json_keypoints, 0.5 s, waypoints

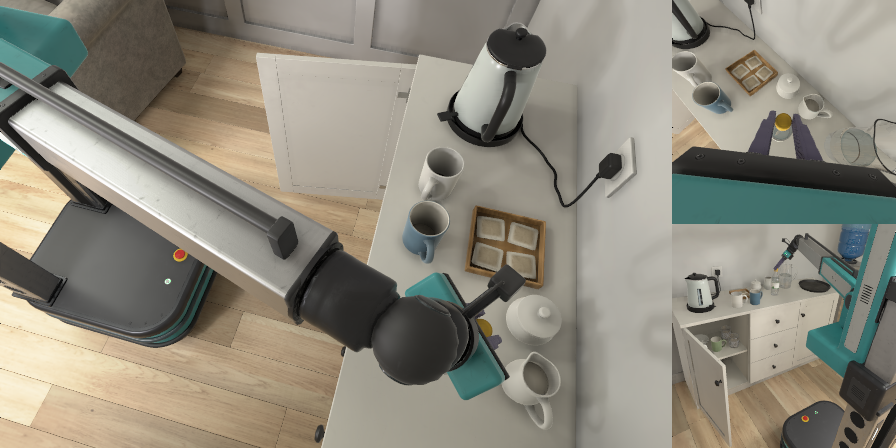R 1010 -180 1023, 45 36 -82, 63 -78 0, 31. Camera 840 -374 1612, -10 45 -89, 97 26 2
{"arm": {"points": [956.3, -223.6, 1121.0, 993.8, -160.4, 1022.9, 1025.8, -199.7, 1022.8]}}

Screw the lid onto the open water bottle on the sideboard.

{"arm": {"points": [948.9, -213.1, 1112.3, 1004.8, -171.0, 1014.3, 1014.4, -188.6, 1014.3]}}
